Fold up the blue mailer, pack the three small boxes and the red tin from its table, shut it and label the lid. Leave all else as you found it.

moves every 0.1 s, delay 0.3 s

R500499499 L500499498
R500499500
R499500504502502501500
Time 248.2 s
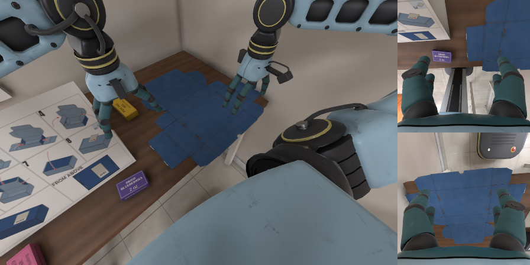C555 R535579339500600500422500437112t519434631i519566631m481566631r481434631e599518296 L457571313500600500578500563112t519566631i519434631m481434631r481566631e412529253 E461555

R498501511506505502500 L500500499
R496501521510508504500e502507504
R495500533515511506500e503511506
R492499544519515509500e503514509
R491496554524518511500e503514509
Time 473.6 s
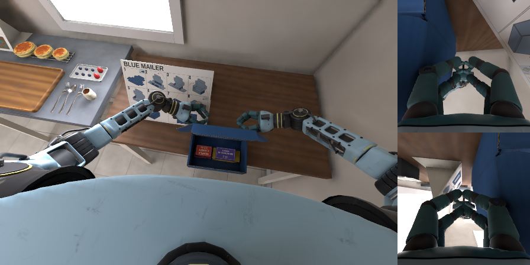C566 R546648328413547517486509401004t519488629i519507628m481509629r481491629e613583256 L506648334588547492514491599014t519516631i519486630m481486631r481514630e412600281 E506566

R527500492i500515500 L470500500t500506500
R532500491t500493500i500514499m500508500r500492500 L466499501t500508500i500492500m500492500r500508500
R537499492 L462500503i500494500r500506500
R541500492 L458500504
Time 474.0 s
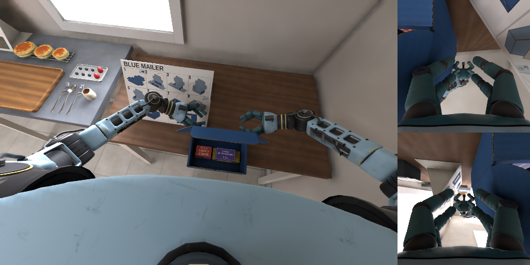C566 R550648327413547517486509401039t519474631i519529631m481524631r481475631e614582255 L501648334588547492514491599032t519524631i519476631m481476631r481524631e410600280 E506566

R544500493i500503500 L455500506
R539499494i500499500 L460500506
R526499496i500495500 L474499503m500499500
Ri500493500 L487499501
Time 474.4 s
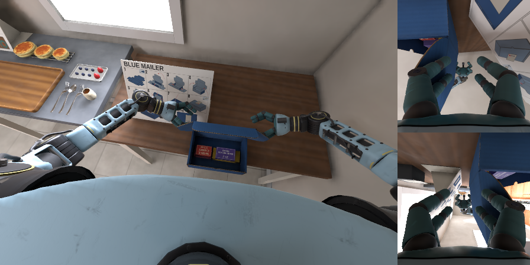C566 R563648324413546517486509401054t519469631i519539630m481531631r481469631e616580252 L489648335588547492514491599044t519531631i519470631m481470631r481530631e405598277 E506566

Ri500493500
hold
hold
R511499498 L489499502
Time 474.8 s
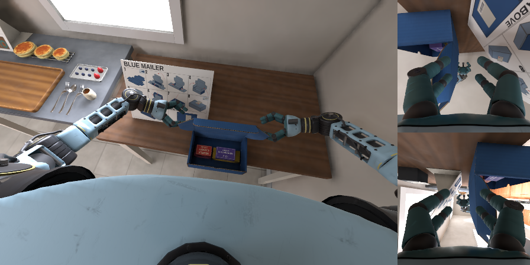C566 R571648323413546517486509401050t519469631i519535631m481531631r481469631e617579251 L480648337588547492514491599045t519531631i519469631m481469631r481530631e401596276 E506566

R523498497499500498500t500506500i500495500m500495500r500505500 L479499503500500501500t500495500i500505500m500505500r500495500
R528492493496500491500t500510500i500490500 L473498502498499506500
R525484489491500481500t500505500m500495500r500505500 L473496497495498514500t500495500i500505500m500505500r500495500
R518474481486501469500t500505500i500496500m500495500r500505500 L477492488492497526500t500495500i500505500m500506500r500495500e475475500
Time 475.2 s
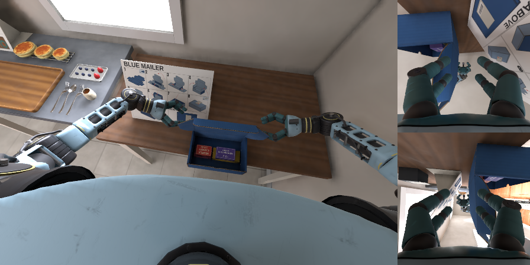C566 R573648323413547517486509401046t519469631i519531631m481531631r481469631e617579251 L479648337588547492514491599045t519531631i519470631m481469631r481530631e401595276 E506566

R511468473484505460500i500497500m500495500r500505500 L482489478491494536500t500495500i500505500m500506500r500495500
R505471465487513455500t500501500i500499500m500498500r500502500 L488486470495489542500t500497499i500505499m500505499r500495499
R498479460493521456500t500505499i500492499m500493498r500508498 L495485464501484544500t500492498i500512497m500512497r500488497
R487494460501530465500t499500500i500501500m500499500r500501500 L503483461510477539500t500497499i500504499m500505499r500496499
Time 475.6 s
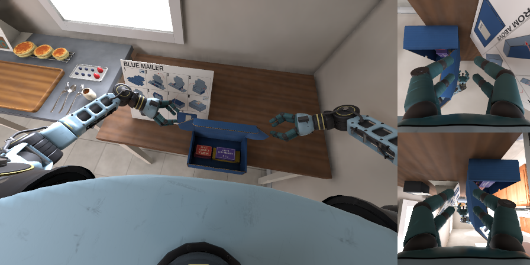C566 R580645320422562512487503401031t519476631i519523631m481526631r481474631e622571247 L471647336581558491513497599034t519525631i519475631m481475631r481525631e395590276 E506566

R478504464507534477500t500505499i500494499m500493498r500507498 L510482464516474532500t500494499i500508498m500509498r500492498
R478506475508526490500t500499501i500502501m500501501r500499501 L511484475515479519500t500503501i500495501m500495501r500505501
R485503487506515497500m500501501 L508489487510488509500
L504495496r500506502
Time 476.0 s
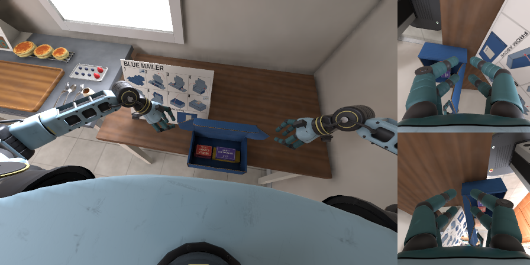C566 R582638309464592514468502405023t519480631i519519630m481520630r481480630e627554236 L468644326546589499497502600018t519518630i519483630m481484630r481516630e387580276 E506566

Rt500499500
Li500499501
hold
hold
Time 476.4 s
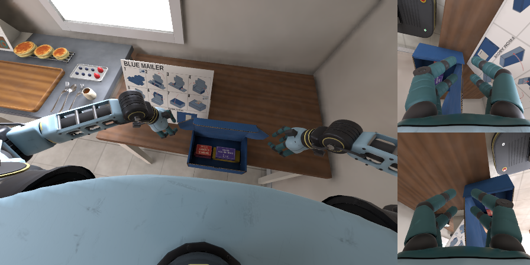C566 R577640304477593528448513416025t519480631i519520631m481521631r481480631e627551233 L470640321529594519480487597024t519520631i519480630m481480630r481520630e387580276 E506566

hold
R489499504 L508499500
R478498510500499500500 L516499502
R470498515 L525498504
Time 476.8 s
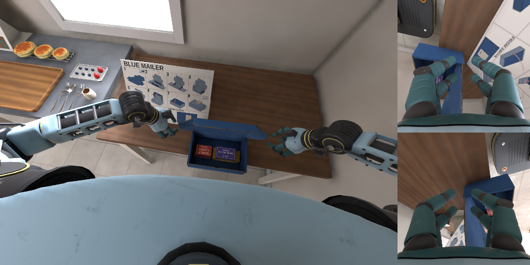C566 R577640303477593528448513416026t519479631i519521631m481521631r481479631e627551232 L470640321529594519480487597026t519521631i519479631m481479631r481522631e387580275 E506566

R469498516t500505500i500495500m500495500r500505500 L530498505t500496500i500505500m500504500r500495500
R472498515 L530498504
R477498513501501500500t500505500i500495500m500494500r500506500 L526498503501499500500t500496500i500505500r500495500
R484498507501502501500t500505500i500495500m500494500r500506500 L517499501501498500500t500496500i500505500m500504500r500494500
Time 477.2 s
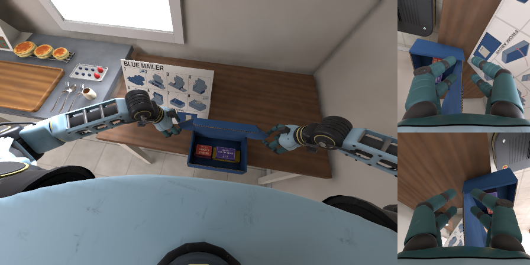C566 R572640306477593528448513415026t519479631i519521631m481521631r481479631e627555236 L474640322529594519480487597026t519521631i519479631m481479631r481522631e390583278 E506566

R491499503500503501500t500505500i500495500m500495500r500506500 L509499500501497499500t500496501i500505500m500504501r500495500
R496499499500503501500t500505500i500495500m500494500r500506500 L503499499500497499500t500496501i500505500r500495500
R499499499500503501500t500505500i500495500m500494500r500506500 L500499498500497498500t500495500i500505500m500504500r500494500
R499499498500503501500t500505500i500495500m500494500r500506500 L499500498500497499500t500494500i500505500m500505500r500495500
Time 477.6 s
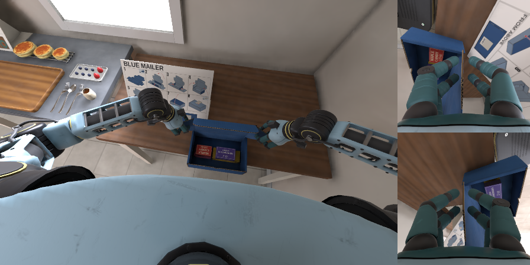C566 R564640310477593528447513416013t519486631i519515631m481514631r481486631e625561242 L483640323529594519479487597014t519515631i519485631m481484631r481515631e397588281 E506566

R499500498500503501500t500500499i500495500m500494500r500506500 L499500498500497499500t500494500i500505500m500506500r500494500
R499500498500504501500t500499500i500495500m500499500r500502500 L500500498500496499500t500494500i500505500m500505500r500495500
R499500499500504501500t500508496i500490495m500488494r500512494 L500500498500496499500t500498499i500502499m500501499r500499499
R499500499500505502500t500517492i500480488m500477486r500523486 L500500498500495498500t500491495i500513494m500513494r500488494
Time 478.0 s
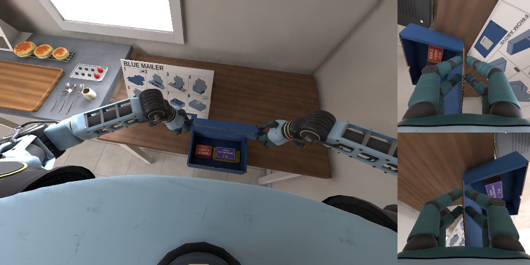C566 R563639310477593529444512418003t519491632i519510631m481509632r481492631e625562242 L484639323529594520476487596004t519510631i519490631m481488631r481510631e398589281 E506566

R499500499500507502500t500523488i500473482m500469479r500531479 L500500498499492497500t500484490i500524485m500524486r500478486
R498500498500513504500t500521489 L501500497499485494500t500479488i500530480m500530481r500472481
R497500498500519507500t500520489r500529480 L502500497498477492500
R496501500500524510500i500474482 L504501497497472489500t500481489
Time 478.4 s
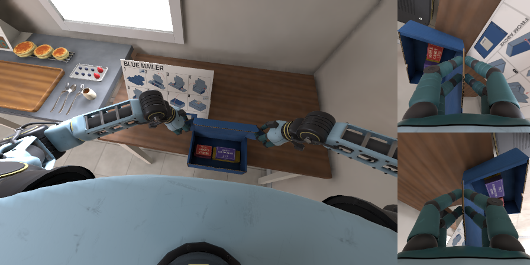C566 R563640310477593530441511420000t519492630i519506631m481508631r481494631e625562242 L484640323529593521472487595000t519507631i519492631m481490631r481506631e397589281 E506566

R495501502500527511500 L506501500496470488500r500474483
R495501505499529513500 L507501502495470487500
R494501507499529514500 L508501504495469486500
R493501509499529515500 L509500506495470486500
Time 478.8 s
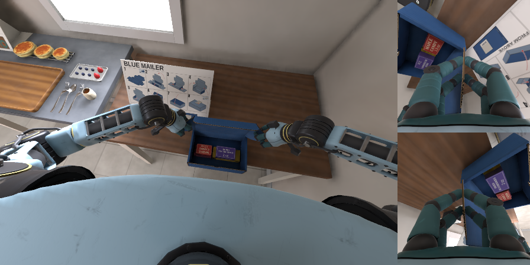C566 R562640311477591535424506435000t519493630i519505630m481508631r481495631e625562241 L485640322532591526448494585000t519506630i519494630m481491631r481504630e398591278 E506566

R492501510499529515500 L510500507495470486500
R492500509499529515500t500519490r500526482 L510500506495471485500m500531480r500476484
R491500506500528516500 L510500504495472485500
R490500503500527516500 L510500500496473485500
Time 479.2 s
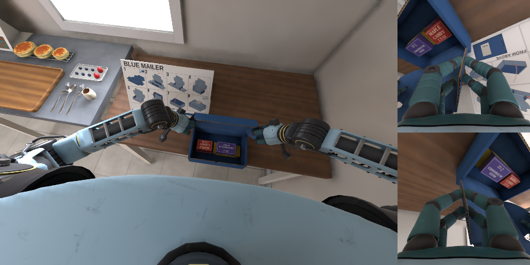C566 R560640313476588541408493462000t518493630i519506630m481509632r481496630e625564241 L488640324534588532423507563000t519506630i519493630m481490631r481503630e400596274 E506566

R489500500500525516500t500518490m500467477 L510500497496475485500
R489500499500522514500 L509499496496478486500e507511483
R491500499500519513500 L507499497496481488500e506508486
R493500499500515510500 L505499497497485490500
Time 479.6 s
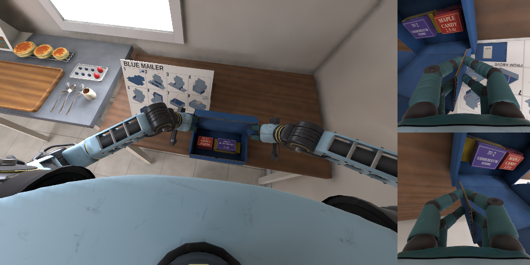C566 R557641315475585547403477491000t518493630i519506630m481509632r481497630e624567241 L492641325537585537410523537000t519506630i519493631m481490632r481503630e404601270 E506566

R495500500500510507500t500513494i500478488m500474485r500520488 L504499498498490493500t500486493i500523486m500525485r500482489
R498499499500501502500t500504498i500492496m500490496r500507497e499504496 L500499499500499497500t500495498i500509496m500509496r500494497
R502499499501492497500t500499500i500501500m500501500r500499500e500501496 L497499500502508502500t500501500i500499500m500499500r500501500
R506499499503480491500t500497500i500503499m500503499r500497500 L493499501506520508500t500503500i500497500m500497500r500503500
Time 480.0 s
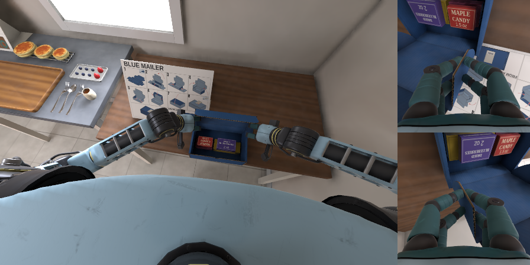C566 R554641315475582552407464511000t518494629i519507631m481510632r481497630e623569241 L495641324539582542408536516000t519506630i519493631m481490632r481503629e406604265 E506566

R509499500504471486500t500499500i500500499m500500499r500500499 L490499502508528513500t500501500i500500499m500500499r500501500
R511498501504466483500t500498500i500501499m500501499r500499499 L488498504509534516500t500502500i500499500m500499500r500501500
R512498502504465481500t500490500i500509500m500509500r500488500 L487498505509535517500t500509500i500491500m500492500r500511500
R512498503504466482500t500480501i500515501m500514500r500479500 L487498507508534517500t500519500i500484500m500486500r500521500
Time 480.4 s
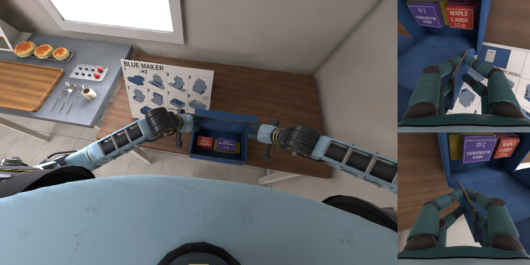C566 R555641316473582550405468500002t518491630i519510631m481512632r481494631e623570240 L494641325541582540409532527002t519509630i519490631m481487632r481506630e405603266 E506566

R513498502503468483500t500488501i500506501m500505500r500487500 L487498506507532516500t500511501i500495500m500497500r500512500
R515499496502474486500t500484500i500514500m500512499r500485500 L484499501505526513500t500515500i500488499m500490499r500514500
R519500488501480489500t500493500i500511500m500510499 L478500494504520510500t500509500i500489499m500490499r500510500
R523502477501487492500 L471502485503513506500t500506500i500489500
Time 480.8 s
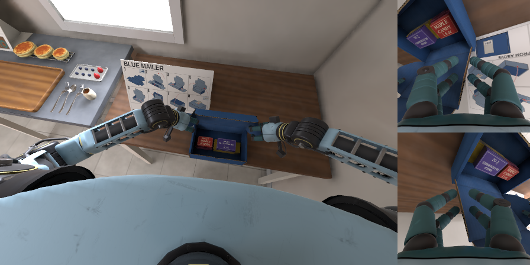C566 R559641316472586543408488462025t518478631i519519631m481521632r481480631e624566241 L490641326539586533423511563024t519521631i519481631m481479632r481519631e401597273 E506566

R525503470501492495500t500497500i500508500m500507500r500494500 L466503479502508503500t500502500i500493500m500493500r500505500
R528505475503494498500 L465505484503506501500t500503500i500495500m500495500r500505500e468472483
R529506485505493500500 L467507494504507499500
R526507503507491501500 L475508510506509497500
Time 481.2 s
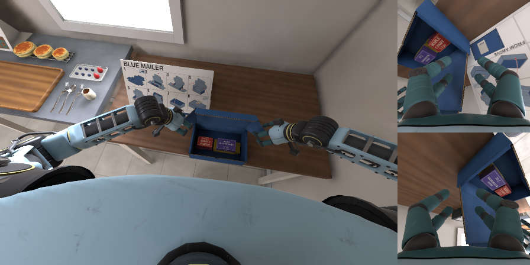C566 R566641312474589538418500443045t518469631i519529631m481530631r481470631e625562239 L483641324536589529438500578045t519531631i519470631m481470631r481530631e395592274 E506566

R523508516508490501500 L483508522507510496500
R519507525509490502500 L489507530508510496500
R518507528510490502500 L491506532509510496500
R517506529510490502500 L491506532510510495500
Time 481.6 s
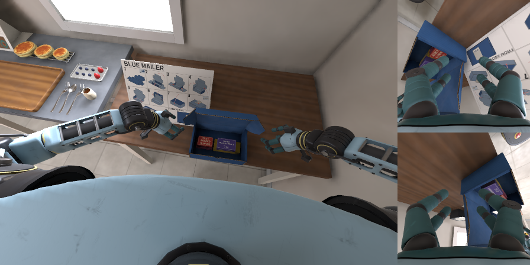C566 R574643308471587540422503437051t518466631i519533631m481533631r481467631e627554234 L474643323539587530444497583051t519534631i519467631m481467631r481533631e386583270 E506566

R516505527510491501500 L492505530509509495500
R512503519508494501500 L493504521507506496500
L496502512
R503500503502499500500
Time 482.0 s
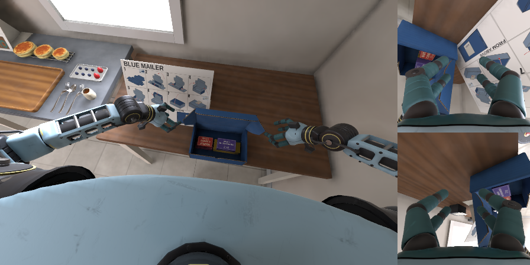C566 R580645318463581545431508428051t518466631i519533631m481533631r481467631e626556235 L470645334548582533455491589051t519534631i519467631m481466631r481534631e385581270 E506566

hold
hold
hold
R490500498 L508500497500501500500
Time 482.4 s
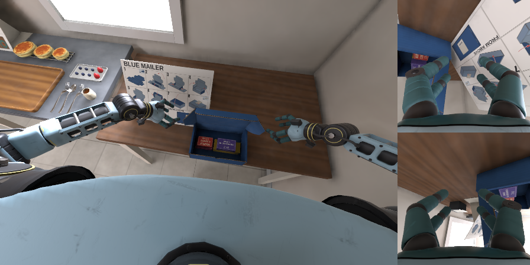C566 R583646322461579548434512426051t518466631i519533631m481533631r481467631e626559236 L469646338551579534458488590051t519534631i519467631m481466631r481534631e386581271 E506566

R482501497 L515500495499502500500
R477501497 L519500494
R479500497500499500500 L518500493500503500500
R481500498500496501500 L516501494501505499500
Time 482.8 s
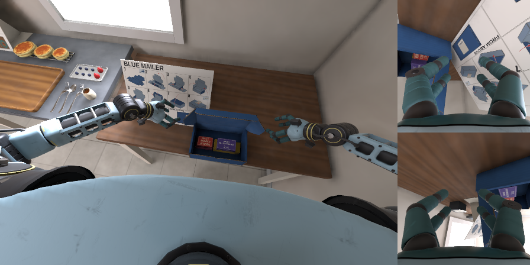C566 R581646322461579548434512426051t518466631i519533631m481533631r481467631e626559236 L470646338551579534458488590051t519534631i519467631m481466631r481534631e386581271 E506566

R484500499501493502500 L513501495502508498500
R485501500503490503500 L512501496502510496500
R486501501504488504500m500501500 L512501497503512494500
R487502501505485506500 L512501498503515492500m500499500
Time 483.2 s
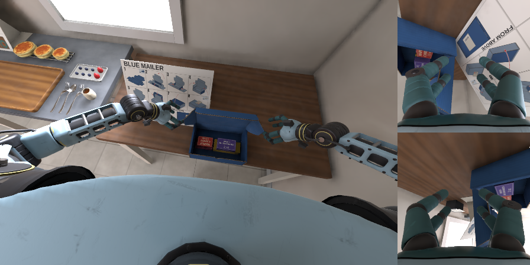C566 R575646321460579547435512425051t518466631i519533631m481533631r481467631e626561237 L476646337553579532461488591051t519534631i519467631m481467631r481534631e388584273 E506566

R487502502506483508500 L512502499503517490500
R486503504507480511500 L513503500503520488500
R486502506508479513500m500502500 L513502501503520486500
R489501505507484511500 L510501502503515489500
